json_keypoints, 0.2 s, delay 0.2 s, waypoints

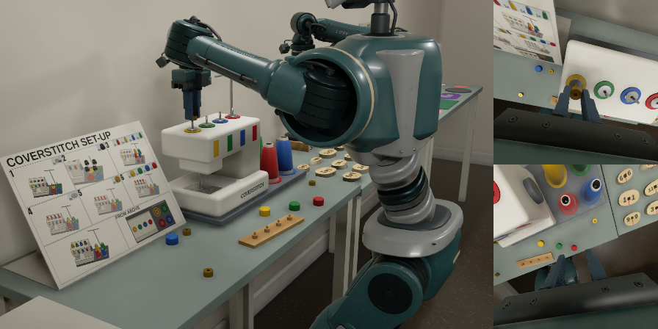R 361 -322 299, 1 0 -100, -18 -98 0, 38. L 528 -21 286, 0 1 -100, 0 -100 -1, 21. Base. Camera -363 1148 599, 50 -81 -30, -85 -53 0
{"right": {"points": [360.2, -321.2, 418.9, 366.2, -293.1, 298.9, 356.1, -349.9, 299.0]}, "left": {"points": [528.2, -22.2, 405.6, 528.4, -41.4, 285.4, 528.4, -0.6, 285.8]}, "base": [0.0, 0.0, 0.000]}

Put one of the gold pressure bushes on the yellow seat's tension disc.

{"right": {"points": [360.1, -321.3, 418.9, 366.2, -293.2, 298.8, 356.0, -350.0, 298.9]}, "left": {"points": [528.0, -22.1, 397.6, 528.4, -38.1, 277.4, 528.4, -3.9, 277.8]}}
